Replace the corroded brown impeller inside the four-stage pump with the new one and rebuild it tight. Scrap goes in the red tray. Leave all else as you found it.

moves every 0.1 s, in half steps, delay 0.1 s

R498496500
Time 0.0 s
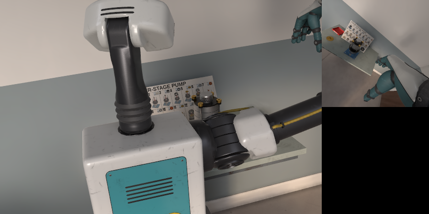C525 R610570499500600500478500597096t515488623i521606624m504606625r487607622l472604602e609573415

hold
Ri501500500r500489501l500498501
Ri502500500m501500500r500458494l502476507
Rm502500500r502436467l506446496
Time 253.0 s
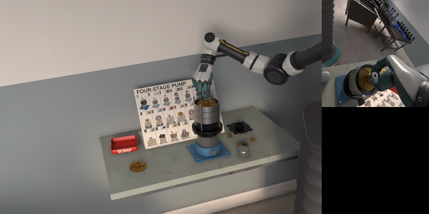C525 R542644586500600499449499414015t514532624i524561625m506564625r490543556l478542551e611611559

hold
hold
hold
R502486498502514500500
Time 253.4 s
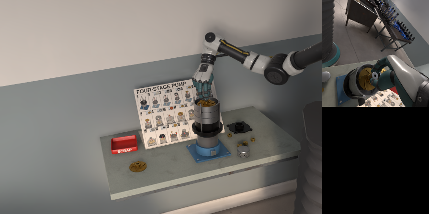C525 R543644586500600499449499414015t514532624i524561625m506564625r490543556l478542551e612611559

R504474499500524500500
R517452505500522500500
R536442513t503517495i498493498m500490496
R569456532500498500500
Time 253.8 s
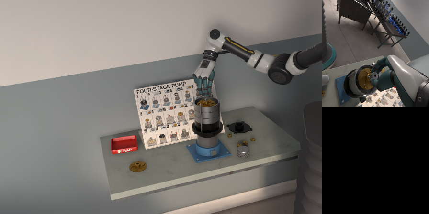C525 R545637587500600500439500421015t515532624i524561625m506564625r490543556l478542551e619611563

R597488545500492500500
R610516552
R607534549500504500500
R588562539500526500500
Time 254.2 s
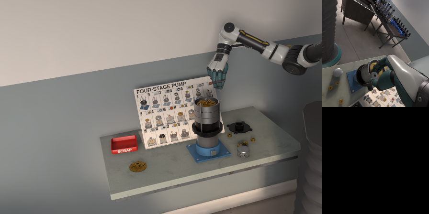C525 R565639597500600500441500419016t516532624i524562625m506563625r490543556l478542551e639605573

R564588529500550500500
R536608513500570500500
R515618505500582500500
R502622498500586500500
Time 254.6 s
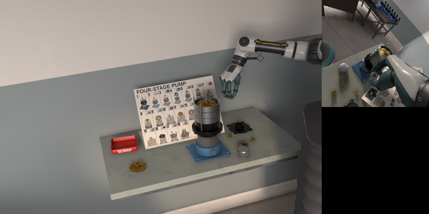C525 R574659601500600500413500450016t516532624i524562625m506563625r490543556l478542551e661602574

R498622498500586500500
R497624495500588500500
R496622497502586502500
R496620497502586500500
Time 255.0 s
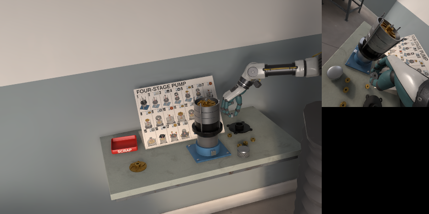C525 R574683602500600499400500506016t516532624i524562625m506563625r490543556l478542551e665618562

R498616498502582500500
R495604495502566500500
R495590495502544500500
R495568495502524500500
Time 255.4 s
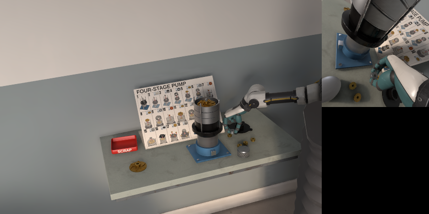C525 R574704601499600499412500548016t516532624i524562625m506563625r490543556l478542551e658634545

R497550495
R496532497m499489495
R498520498
R498508498
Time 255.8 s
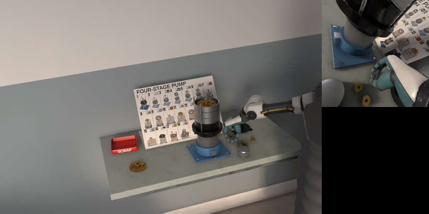C525 R574712601499600499414500552015t516532624i524561625m506563625r490543556l478542551e653636542

hold
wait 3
Rt501513496i499494498m500493497
Rt500504499i500498500m500497499
Rt500499500i500501500m500501500
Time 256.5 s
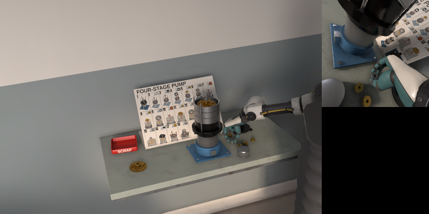C525 R574712601499600500414500552016t516531624i524562625m506563625r490543556l478542551e653636541

Rt500497500i500503500m500503500
Rt500495500i500505500m500505500
Rt500491500i500510500m500509500r500499502l500499504
Rt499490500i500507500m500506500r500498506l500499503
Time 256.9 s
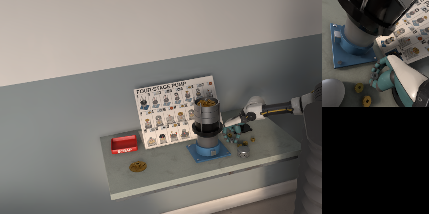C525 R574713601499600500414500552026t516527624i524567625m506569625r490543556l478541551e653636541

Rt499491500m500503500r500499504l501498506
Rt499494500r500499503l501499503
Rr500498504
Rl500500502
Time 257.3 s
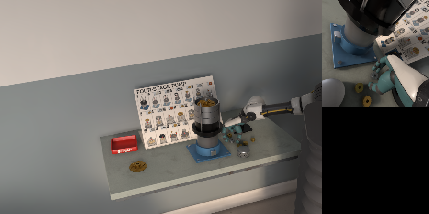C525 R574713601499600500414500552038t515519624i524571625m506572625r490540562l479540556e653636541

Rt500505500i500498500m500499500r500500504l500500503
R500494498t501513498i499494499m500496499r500501500l500500501
R500480498t502520496i499491498m500492498r500500497l501501498
R498460500t500499500i500502500m501501500r500500501l501500501
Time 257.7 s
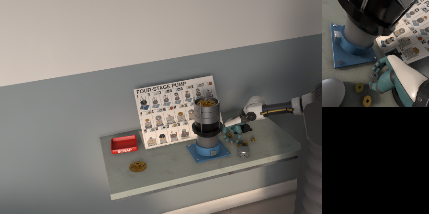C525 R574712601499600500414500552022t516530623i523566624m506568624r490540564l478540558e654636542

R498432500500506500500
R500406498500510500500r500500502l500500502
R500386498500516498500m500502501r500500501l500499501
R500376498500518498500
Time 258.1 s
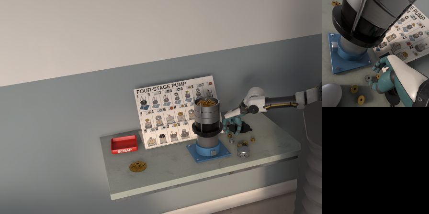C525 R574696601500600500418500557034t515522624i524571625m507572625r490540566l479540559e661633546

R498372498500520500500
R498370498500520500500
R498372498500520500500
R498372498498518500500
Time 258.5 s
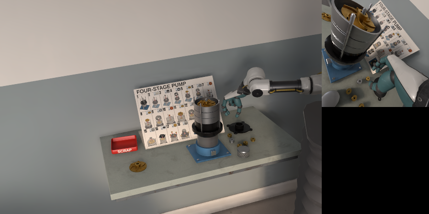C525 R574671601500600500426499568034t515522624i524571625m507572625r490540566l479539560e668623556

R496372497498520500500
R489376494500520500500
R469388484500522500500
R446404473500524498500
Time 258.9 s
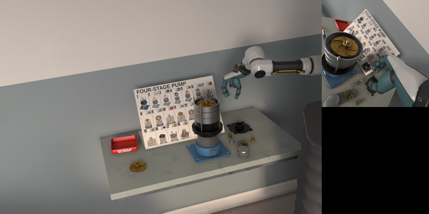C525 R572647600499600501436499577034t515522624i524571625m507572625r490540566l479539560e667612567

R428438464498522498500
R419466458500518498500
R417488455500514500500
R415494455500514500500
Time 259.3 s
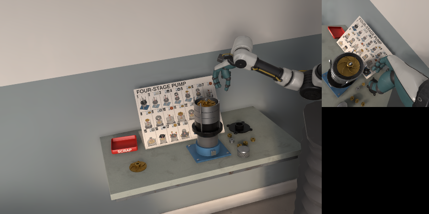C525 R557639593499600500447500585034t515522624i524571625m507572625r490540566l479539560e636631549

R415496455500514498500
R430504462500512498500
R454510473500508500500
R480510486
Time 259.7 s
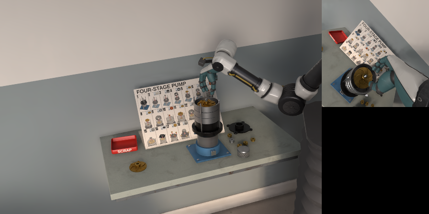C525 R543640586500600499454501589034t515522624i524571625m507572625r490540566l479539560e616633534

R495502495502502500500
hold
hold
hold
